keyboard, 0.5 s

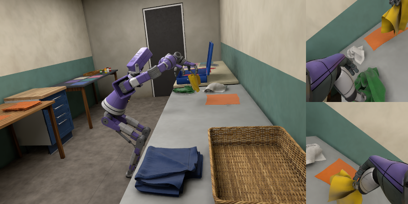R 332 358 1969, 20 98 -4, 96 -20 -20, 0, tips 17 44 122, 21 58 125, 4 58 124, -13 55 121. L 235 414 2296, 0 100 0, -98 0 21, 59, tips 15 -10 125, 21 -84 125, 4 -84 125, -13 -85 122. Base. Camera 608, -3 28 96, 99 12 0

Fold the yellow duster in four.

R> d6 f18 w24 j1
